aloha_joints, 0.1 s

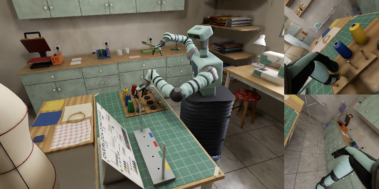R joints 135 116 -103 128 -129 102 -150, 400 -400 1141, 0 0 -100, 91 -42 0, 81, tips 13 -10 103, 18 89 104, 3 90 105. L joints 70 54 -52 106 82 -114 115, 567 189 969, 0 0 -100, -95 -32 0, 20, tips 13 -23 104, 20 -55 105, 5 -56 105. Torso joints 230. Base. Camera 488 1316 1607, 5 -88 -48, -100 -3 -4
[1.227, 0.935, -0.902, 1.846, 1.431, -1.982, 2.004, 0.24, 0.013, -0.023, 0.104, 0.020, -0.055, 0.105, 0.005, -0.056, 0.105, 2.359, 2.023, -1.793, 2.242, -2.258, 1.788, -2.616, 1.00, 0.013, -0.010, 0.103, 0.018, 0.089, 0.104, 0.003, 0.090, 0.105, 0.230, 0.000, 0.000, 0.000]

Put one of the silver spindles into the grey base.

[1.179, 0.921, -0.916, 1.844, 1.357, -1.935, 1.992, 0.25, 0.012, -0.023, 0.104, 0.020, -0.055, 0.105, 0.005, -0.056, 0.105, 2.359, 2.023, -1.793, 2.242, -2.258, 1.787, -2.616, 1.00, 0.013, -0.010, 0.103, 0.018, 0.089, 0.104, 0.003, 0.090, 0.105, 0.230, 0.000, 0.000, 0.000]
